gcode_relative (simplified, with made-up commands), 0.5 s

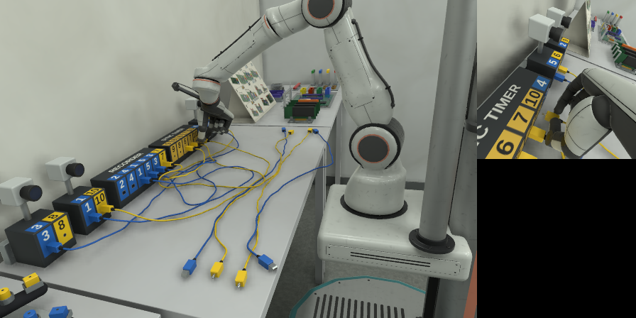R 653 -210 39, 31 2 -95, -2 -100 -3, 1, tips 25 50 155, 26 81 157, 9 64 89, -14 61 79, -31 59 72. Base. Camera 86 891 429, 35 -87 -36, -94 -34 -8

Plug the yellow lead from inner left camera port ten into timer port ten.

G91 G1 X5.0 Y0.1 Z1.3 A0.0 B0.0 C0.0 S0.0
